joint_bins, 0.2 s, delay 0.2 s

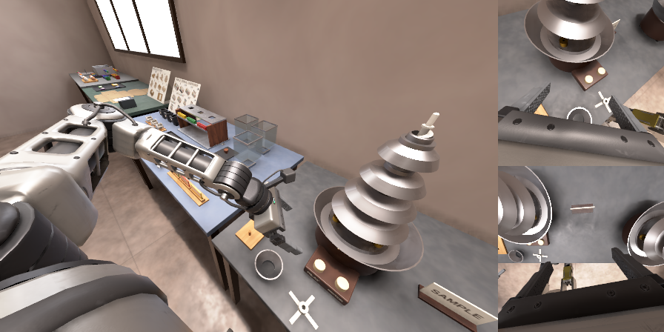R joints 128 66 -111 109 -71 98 -138, 387 -309 361, 0 0 -100, 0 -100 0, 110. L joints 87 58 -109 133 -125 37 29, 374 78 195, 34 -57 -75, -86 -51 0, 110. Torso joints 407. Base. Head 31 38. Camera 114 45 573, 67 41 -61, 52 -85 0

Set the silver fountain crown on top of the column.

128 128 128 128 128 128 128 255 108 130 118 119 105 113 122 255 128 128 128 128 128 128
